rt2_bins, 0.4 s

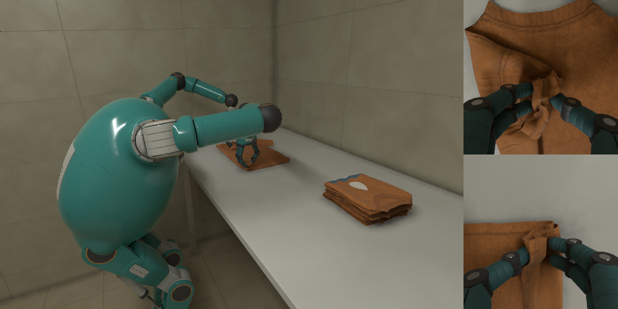R 481 28 31, 0 0 -100, -100 0 0, 20, tips 0 -20 145, 12 17 146, -12 17 147. L 537 319 32, 0 0 -100, 98 -21 0, 19, tips 0 20 144, 12 -17 146, -12 -16 146. Base. Camera -21 -993 490, 36 87 -34, 91 -40 -5

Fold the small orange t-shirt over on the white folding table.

0 132 128 129 128 128 128 178 128 127 127 128 128 128 128 128 128 131 127 128 128 128 128 178 128 128 128 128 128 129 128 126 128 128 128 128
